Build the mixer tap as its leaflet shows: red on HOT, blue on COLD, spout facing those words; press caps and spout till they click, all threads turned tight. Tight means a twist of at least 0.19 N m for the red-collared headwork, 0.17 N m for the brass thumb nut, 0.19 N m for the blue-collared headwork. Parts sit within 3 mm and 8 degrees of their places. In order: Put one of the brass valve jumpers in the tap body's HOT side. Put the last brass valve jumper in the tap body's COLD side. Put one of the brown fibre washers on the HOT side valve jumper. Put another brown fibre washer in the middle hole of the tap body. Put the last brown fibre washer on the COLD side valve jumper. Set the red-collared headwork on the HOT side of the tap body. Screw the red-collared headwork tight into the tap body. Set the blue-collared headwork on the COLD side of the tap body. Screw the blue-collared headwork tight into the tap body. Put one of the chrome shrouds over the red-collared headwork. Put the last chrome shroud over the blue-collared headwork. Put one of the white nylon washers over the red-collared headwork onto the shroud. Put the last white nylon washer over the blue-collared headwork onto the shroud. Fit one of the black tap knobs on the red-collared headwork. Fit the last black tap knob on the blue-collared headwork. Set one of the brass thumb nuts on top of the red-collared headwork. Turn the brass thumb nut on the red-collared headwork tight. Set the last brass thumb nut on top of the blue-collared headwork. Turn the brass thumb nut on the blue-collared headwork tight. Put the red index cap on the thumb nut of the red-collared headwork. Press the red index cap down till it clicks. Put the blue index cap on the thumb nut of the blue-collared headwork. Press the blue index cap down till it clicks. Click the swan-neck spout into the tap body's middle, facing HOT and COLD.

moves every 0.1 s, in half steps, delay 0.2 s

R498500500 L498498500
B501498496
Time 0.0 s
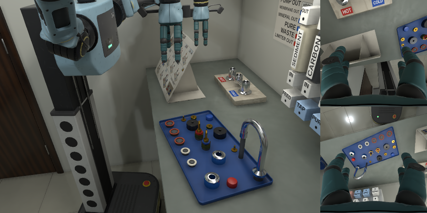C531 R506557426500600500511500599112t519434631i519566631m481566631r481434631e449498374 L538575514500600500489500401112t519566631i519434631m481434631r481566631e500534578

B503494485
B507487471
B510480456
L499500490 B513474444
B515470433
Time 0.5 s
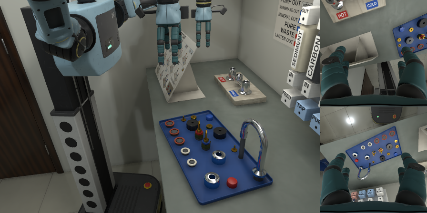C531 R504557419500600500517500599112t519434631i519566631m481566631r481434631e446498371 L541575505500600499483499401112t519566631i519434631m481434631r481566631e505534573

B516468427
B516466423
B516465423
B516466425
B515470432
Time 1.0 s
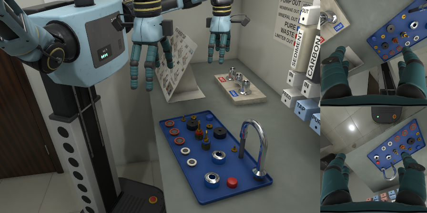C531 R490558382500600500540500591112t519434631i519566631m481566631r481434631e423498352 L548575456500600500460500409112t519566631i519434631m481434631r481566631e528534534

B513474441
B510479453
B507485466
B504492481
R500496508
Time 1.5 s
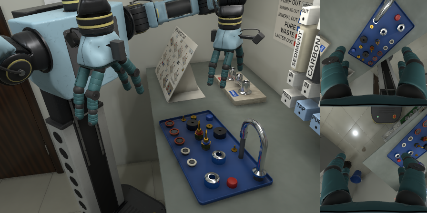C531 R471558354500600501559499581112t519434631i519566631m481566631r481434631e398498339 L543575414500600501441500419112t519566631i519434631m481434631r481566631e541534492

hold
hold
hold
hold
hold
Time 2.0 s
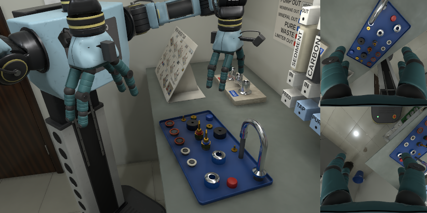C531 R469557353500600500561500580112t519434631i519566631m481566631r481434631e394498337 L543575411500600500439500420112t519566631i519434631m481434631r481566631e542534486

hold
hold
hold
E507499
E529496
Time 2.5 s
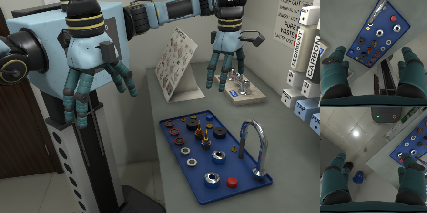C531 R469557353500600500561500580112t519434631i519566631m481566631r481434631e394498337 L542575411500600500439500421112t519566631i519434631m481434631r481566631e542534486

E561493
E596488
E624485
E641482
E645482
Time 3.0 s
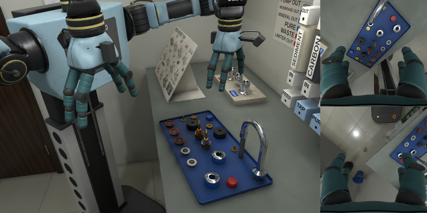C531 R469557352500600500561500580112t519434631i519566631m481566631r481434631e394498337 L542575411500600500439500420112t519566631i519434631m481434631r481566631e542534486

E635483
E612486
E578491
hold
hold
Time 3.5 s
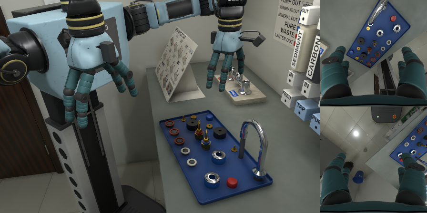C531 R469557353500600500561500580112t519434631i519566631m481566631r481434631e394498337 L542575411500600500439500420112t519566631i519434631m481434631r481566631e542534486

hold
hold
hold
hold
hold
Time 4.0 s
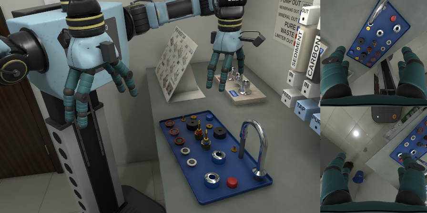C531 R469557353500600500561500580112t519434631i519566631m481566631r481434631e394498337 L542575411500600500439500420112t519566631i519434631m481434631r481566631e542534486

R498498501 L498500501
R498492501e502492499 Le501496498
R498484501e502484499 Le500492500
R498472501e502472499 Le502484501
R498464501e504464501 L498502501e501478502
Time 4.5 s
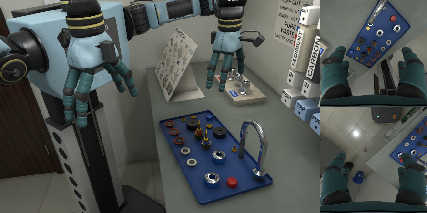C531 R469557353500600500561500580112t519434631i519566631m481566631r481434631e394498337 L542575411500600500439500421112t519566631i519434631m481434631r481566631e542534486

R498456501e504456501 Le501474502
R499452502e504450501 Le501470502
R499448502e504446499 Le501468502
R499446502e504446499 Le501466502
R498446501e502446499 L499498502e501466502
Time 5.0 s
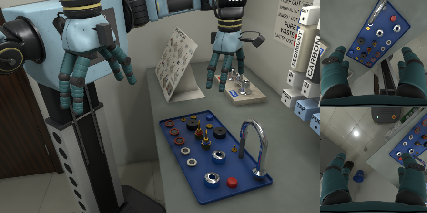C531 R469549353500600500561500580112t519434631i519566631m481566631r481434631e394491337 L542575411500600500439500421112t519566631i519434631m481434631r481566631e543530487

R498450501e502450499 Le501468502
R498454501e502454499 Le502472501
R498462501e502462499 Le500476500
R498470501e502472501 L498498501
Re502482501
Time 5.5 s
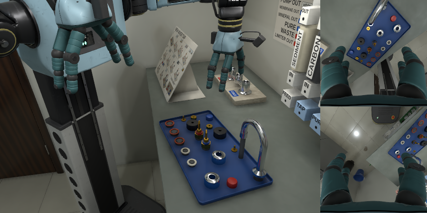C531 R469539353500600500561500580112t519434631i519566631m481566631r481434631e394481337 L542575411500600500439500420112t519566631i519434631m481434631r481566631e543523487

R498490501
hold
hold
L496498505500502500500t500499500i500501500m500501500r500499500
L487506523500508500500t500488500i500512500m500512500r500488500
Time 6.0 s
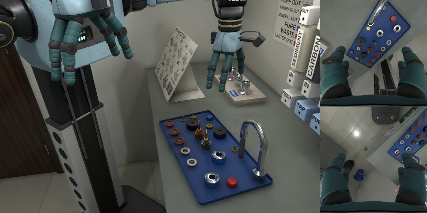C531 R469537352500600500561500580112t519434631i519566631m481566631r481434631e394477337 L542575411500600500439500420112t519566631i519434631m481434631r481566631e543521487

L475516545500516500500
L461542574500526500500t500489500i500511500m500511500r500489500
L451566596500534500500t500489500i500511500m500511500r500489500
L445586609500538500500t500489500i500511500m500511500r500489500
L441598614500540500500t500489500i500511500m500511500r500489500
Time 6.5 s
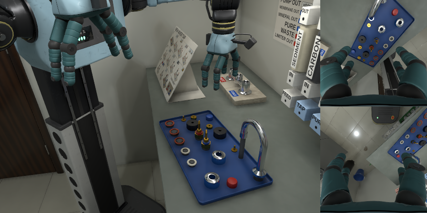C531 R469537352500600500561500580112t519434631i519566631m481566631r481434631e394477337 L539579418500600500432500426091t519553631i519446631m481446631r481554631e542522493

L442602613500540500500t500489500i500511500m500511500r500489500
L440606612501540502500t500489500i500511500m500511500r500489500
L440606610501538502500t500489500i500511500m500511500r500489500
L441608608502536501500t500488500i500511500m500511500r500489500
L443610607500534500500t500488500i500512500m500512500r500488500
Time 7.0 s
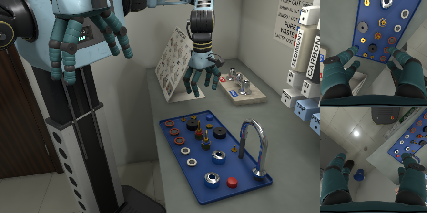C531 R469536353500600500561500580112t519434631i519566631m481566631r481434631e394477337 L528598439500600500415500447057t519535631i519462632m481462632r481538632e536528513

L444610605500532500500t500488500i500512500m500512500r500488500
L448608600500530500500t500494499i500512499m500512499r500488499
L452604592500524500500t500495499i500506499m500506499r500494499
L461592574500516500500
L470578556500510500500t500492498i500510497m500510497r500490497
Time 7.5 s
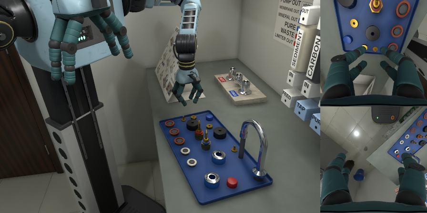C531 R469536353500600500561500580112t519434631i519566631m481566631r481434631e394477337 L518620460500600500406500467025t519520631i519478631m481478631r481522631e526531527

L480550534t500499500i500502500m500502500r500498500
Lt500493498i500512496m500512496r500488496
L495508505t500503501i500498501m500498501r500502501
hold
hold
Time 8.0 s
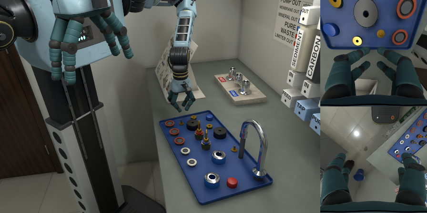C531 R469536353500600500561500580112t519434631i519566631m481566631r481434631e394477337 L513632469500600500404500473010t519513629i519487629m481487629r481513629e523532530

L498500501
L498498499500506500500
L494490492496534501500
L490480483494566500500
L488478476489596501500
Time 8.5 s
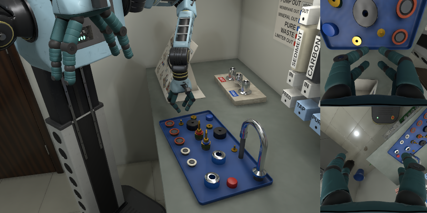C531 R469536353500600500561500580112t519434631i519566631m481566631r481434631e394477337 L513633469500600500403500474018t519517631i519483631m481483631r481517631e523532529

L485482471487614501500
L486488469487622503500
L484494467486626505500
L485498465487628509500e526502474
L483502464489626509500e531508463
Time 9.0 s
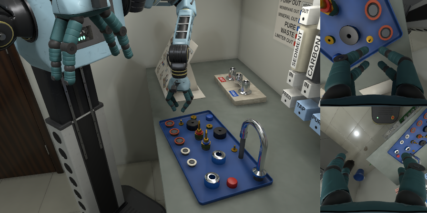C531 R469536353500600500561500580112t519434631i519566631m481566631r481434631e394477337 L511629463497600494408500540019t519517631i519482631m481483631r481518631e523532530

L483510462491616510500
L483518464493598509500
L487518473496566507500
L492512485499536504500
hold
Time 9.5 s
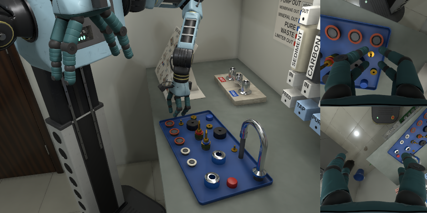C531 R469536353500600500561500580112t519434631i519566631m481566631r481434631e394477337 L508631456485599494463500593019t519517631i519482631m481482631r481518631e529534523

hold
hold
hold
hold
hold
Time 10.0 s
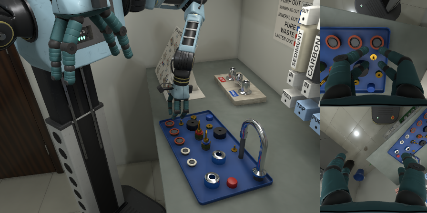C531 R469536353500600500561500580112t519434631i519566631m481566631r481434631e394477337 L507632455483599496472499596019t519517631i519482631m481482631r481518631e531536519

L498498501
hold
hold
hold
L499504502498502499500
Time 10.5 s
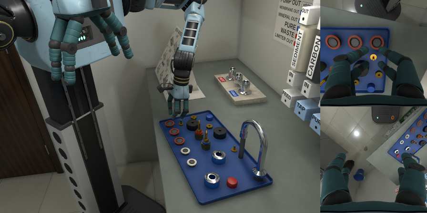C531 R469536353500600500561500580112t519434631i519566631m481566631r481434631e394477337 L507632455483599496472499596019t519517631i519482631m481482631r481518631e531535519

L499512504
L499522504
L499530504
L499532502
L500532500
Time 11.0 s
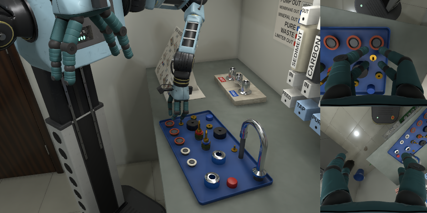C531 R469536353500600500561500580112t519434631i519566631m481566631r481434631e394477337 L507634456483598495473500596019t519517631i519482631m481482631r481518631e531536519

L498528501
L498522499
hold
hold
hold
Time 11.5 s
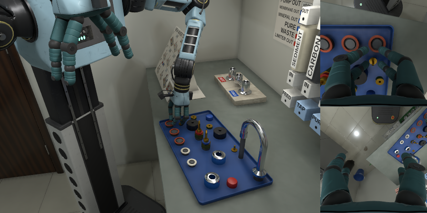C531 R469536353500600500561500580112t519434631i519566631m481566631r481434631e394477337 L507640456483598495473500596019t519517631i519482631m481482631r481518631e532538516

hold
hold
Lt500496500i500504500m500504500r500496500
hold
Lt500496500
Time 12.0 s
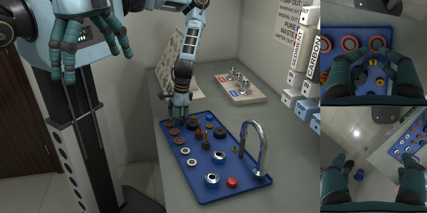C531 R469536353500600500561500580112t519434631i519566631m481566631r481434631e394477337 L507640456483598495473500596019t519517631i519483631m481483631r481518631e532539516

Lt500496500i500504500m500504500r500496500
Lt500496500i500504500m500504500r500496500
Lt500496500i500504500m500504500
Lt500501500i500504500m500504500r500496500
Li500504500m500504500r500496500
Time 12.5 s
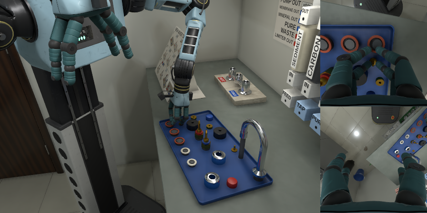C531 R469536353500600500561500580112t519434631i519566631m481566631r481434631e394477337 L507640456483599495473500596006t519511631i519488631m481488631r481512631e532539516

L498500501i500504500m500502500r500496500
Li500504500m500499500r500501500
Li500501500m500502499r500498499
Lt500495499i500505498m500508497r500492497
Lt500491497i500510495m500514494r500486494
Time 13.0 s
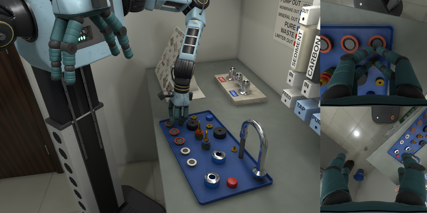C531 R469536353500600500561500580112t519434631i519566631m481566631r481434631e394477337 L507640456484599495473500596002t519512631i519494631m481490631r481510631e532539516

Lt500490496i500513493m500517492r500484492
L501488502500498500500
L507470504500494500500
L532456519500480500500t500494497
L566448539500458500500
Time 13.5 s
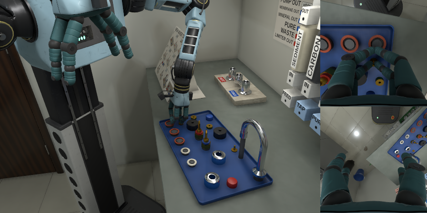C531 R469536353500600500561500580112t519434631i519566631m481566631r481434631e394477337 L507640456483598495473500596000t519508630i519497629m481491631r481508631e532539516

L599450561500438500500
L619452579500422500500t500497498i500506497m500511495r500490495
L629456590500414500500t500502500i500498500m500504498r500496498
L629458598500410500500
L627462604501410498500
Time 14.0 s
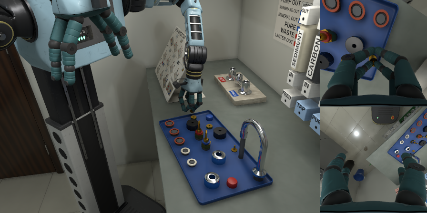C531 R469536353500600500561500580112t519434631i519566631m481566631r481434631e394477337 L523631465486598490443500582000t519509629i519497629m481491631r481509631e524531529

Re500500500 L624462607501410498500t500498500i500503499m500508497r500492497e438480545
L620464612501410498500t500494498i500509496m500514494r500486494
L617466617501412498500t500492497i500512494m500516492r500484492
L611470622501412498500t500496498i500506497m500511495r500489495
L608470625501414498500t500501501i500498501m500504499r500496499
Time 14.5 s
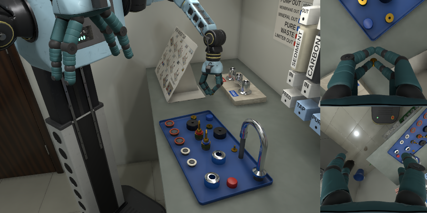C531 R469536353500600500561500580112t519434631i519566631m481566631r481434631e394477337 L548623485494598483406500534000t519509629i519497629m481491631r481509630e511524540

L605472629501414498500t500502501e487500509
L601472632502416499500i500499500m500505498e497504503
L596474634502418499500t500498499i500503499m500508497r500492497e505506497
L590476639502422499500t500494497i500509495m500514493r500486493e515506490
L584482639502428499500t500492496i500512494m500516492r500484492e523510484
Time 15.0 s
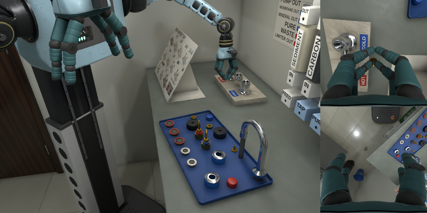C531 R469536353500600500561500580112t519434631i519566631m481566631r481434631e394478337 L569618510504598483403500476000t519510630i519495629m481491631r481509631e506523543

L578486638502438499500t500496498i500506497m500511495r500489495
L564494621502452499500t500501501i500498501m500504499r500496499
L548504603502470499500t500502501
L532508571502484499500m500505498r500496498
L518506540t500498499i500503498m500508496r500492496
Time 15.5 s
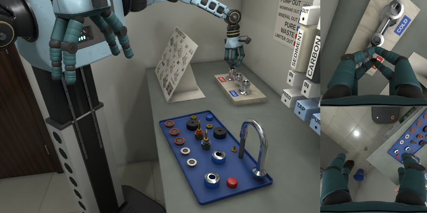C531 R469536353500600500561500580112t519434631i519566631m481566631r481434631e394477337 L585615537510598486422499437000t519510630i519496629m481491631r481509631e511525540

Lt500494497i500509495m500514493r500486493
Lt500492496i500511494m500516492r500484492
Lt500496499i500506498m500511495r500489495
Lt500502501i500498501m500504498r500496498
hold
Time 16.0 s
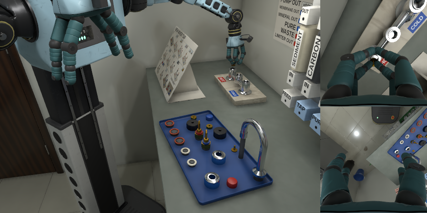C531 R469536353500600500561500580112t519434631i519566631m481566631r481434631e394477337 L589616544511599487425500433000t519509629i519497628m481492631r481509631e516527537

hold
Lt500498499i500503499m500508497r500492497
L496498499t500494497i500509496m500514494r500486494
Lt500492496i500511494m500516492r500484492
Lt500496498i500505497m500511495r500489495
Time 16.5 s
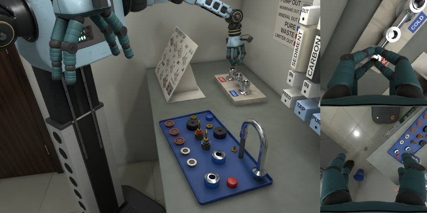C531 R469536353500600500561500580112t519434631i519566631m481566631r481434631e394477337 L589616544511599487425500433000t519510630i519496629m481491631r481509631e516527537

Lt500501501i500498501m500504499r500496499
Lt500502501
hold
Lt500498500i500503499m500508497r500492497
Lt500494497i500509495m500514493r500486493
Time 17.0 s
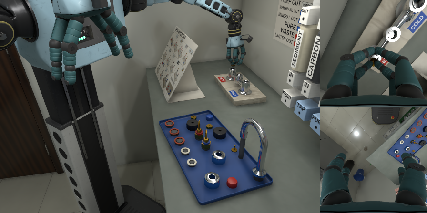C531 R469536353500600500561500580112t519434631i519566631m481566631r481434631e394477337 L589616544511599487425500433000t519510630i519495629m481491631r481509631e516527537

Lt500492497i500511494m500516492r500484492
L496498499t500494497i500508495m500514493r500486493
L495502495t500502501i500498501m500504498r500496498
L495506495499498498500
L495512495
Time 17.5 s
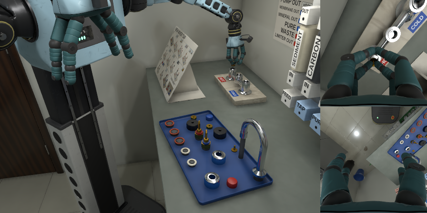C531 R469536353500600500561500580112t519434631i519566631m481566631r481434631e394477337 L589616544511599487425500433000t519509629i519497628m481491631r481508631e516527537

L497516497t500499500i500501500m500506498r500494498
L497518497500500500500t500495498i500507497m500512495r500488495
L498518499t500492496i500511494m500516492r500484492
L498514499t500494497i500509495m500514493r500486493
L498510501t500501501i500498501m500504499r500496499
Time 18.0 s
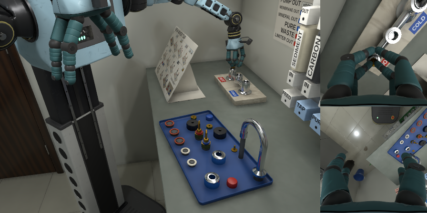C531 R469536353500600500561500580112t519434631i519566631m481566631r481434631e394477337 L588619543512598487426500433000t519509630i519496629m481491631r481509631e516527536

Lt500502501i500498501m500504499r500496499
L498506499
Lt500499500i500501500m500506498r500494498
Lt500495498i500507497m500512495r500489495
Lt500492496i500512494m500514493r500487493
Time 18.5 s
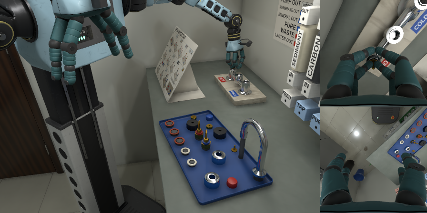C531 R469536353500600500561500580112t519434631i519566631m481566631r481434631e394477337 L588622543512598487426500433000t519511630i519495629m481493630r481507630e518528535

Lt500501501i500498502m500499501r500502501
Lt500499502i500498503r500501502
Li500499502m500499501
Lt500497501r500501501
Lt500505500i500491500m500490501r500510500
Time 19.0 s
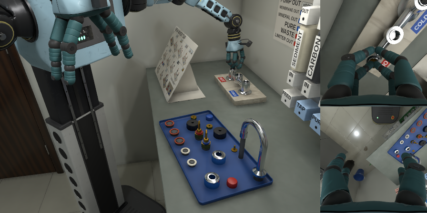C531 R469536353500600500561500580112t519434631i519566631m481566631r481434631e394477337 L588621543512598487426500433000t519509631i519495631m481494630r481506631e518528535

Lt500510500i500487500m500485501r500515500
Lt500509499m500488500r500512500
L496498499m500489500r500510500
Lm500496500r500503500
Lm500499500
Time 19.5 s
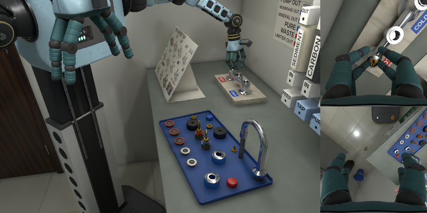C531 R469536353500600500561500580112t519434631i519566631m481566631r481434631e394477337 L588621543512598487426500433018t519517631i519483631m481482631r481518631e518528535

L495496496m500501500r500499500
L489484478500498500500
L482470453501496502500r500499500
L471470411503492503500m500501500r500499500
L460476375505490504500m500501500r500499500
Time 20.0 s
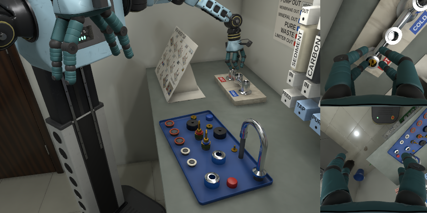C531 R469536353500600500561500580112t519434631i519566631m481566631r481434631e394477337 L588621542512598487426500433020t519518631i519481631m481481631r481519631e517527535

L453488346505488504500m500501500
L451496333505486504500
L450502328503486505500
L448506328503486505500
L448508330502486507500
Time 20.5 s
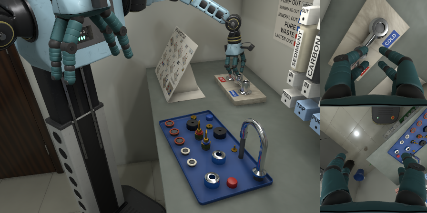C531 R469536353500600500561500580112t519434631i519566631m481566631r481434631e394477337 L581618516510599492431501428020t519518631i519481631m481482631r481518631e511524540

L446510329502486507500
L446512329502486507500
L446514329503486505500
L445516331505486505500e576522419
L447516332505486505500
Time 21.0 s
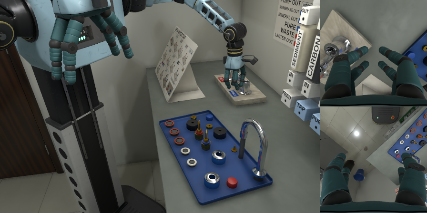C531 R469536353500600500561500580112t519434631i519566631m481566631r481434631e394477337 L571620483507600495438500422020t519518631i519481631m481482631r481518631e519526534

L449516332503486505500
L449518332503486505500
L447520332503488505500
L447524332503488505500
L447526338501490504500e538532355
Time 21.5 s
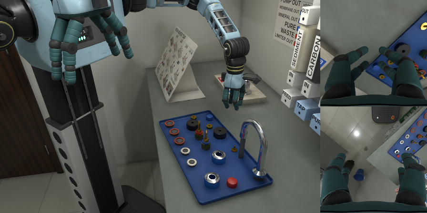C531 R469536353500600500561500580112t519434631i519566631m481566631r481434631e394477338 L561624450503600499446501416020t519518631i519481631m481482631r481518631e534531516

L451530347501492504500
L459532372499494502500
L465532401
L477524440
L488514470
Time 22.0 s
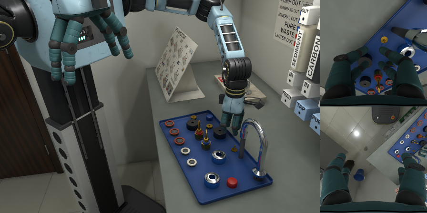C531 R469537352500600500561500580112t519434631i519566631m481566631r481434631e394477338 L553630420500600501451501413020t519518631i519481631m481482631r481518631e541538488

hold
hold
hold
hold
hold
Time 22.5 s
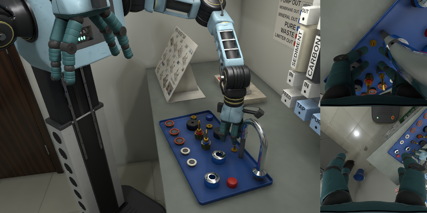C531 R469536353500600500561500580112t519434631i519566631m481566631r481434631e394477337 L551632414500600500451500413020t519518631i519481631m481482631r481518631e541540481

hold
L499498504
hold
hold
hold
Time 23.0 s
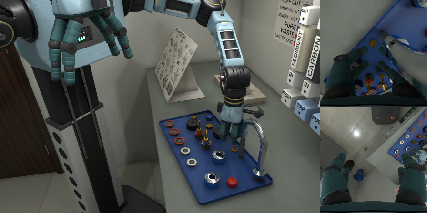C531 R469536352500600500561500580112t519434631i519566631m481566631r481434631e394477337 L551632414500600500451500413020t519518631i519481631m481482631r481518631e541540481

hold
L497506503
L496512505
L495522505
L497530503
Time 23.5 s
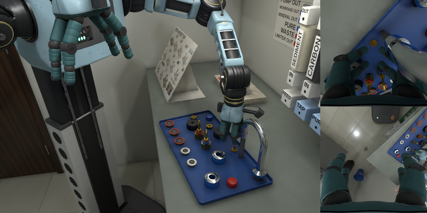C531 R469536352500600500561500580112t519434631i519566631m481566631r481434631e394477337 L551633414500600500451500413020t519518631i519481631m481482631r481518631e541540481

L498534501
L499532502
L498528501
L498522501500500500500
hold
